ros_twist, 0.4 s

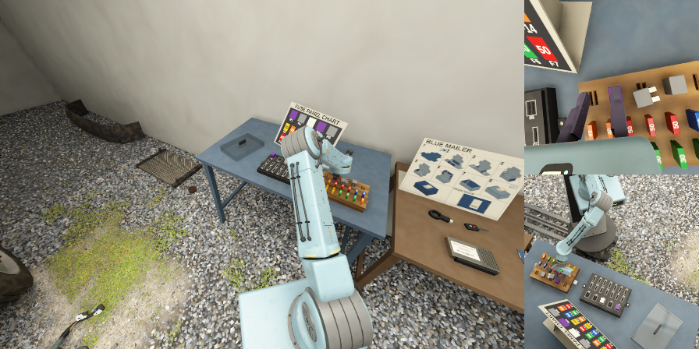R 621 -364 97, 52 -46 -73, -66 -75 0, 32. Base. Head -12 43. Camera 21 168 714, 72 -15 -68, -20 -98 0

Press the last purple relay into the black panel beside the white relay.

twist: {linear: {x: -0.019, y: -0.021, z: -0.030}, angular: {x: 0.00, y: 0.00, z: 0.00}}
gripper: {position: 0.032}
cmd_vel: {linear: {x: 0.000, y: 0.000}, angular: {z: 0.000}}
head: {pan: 0.00, tilt: 0.00}
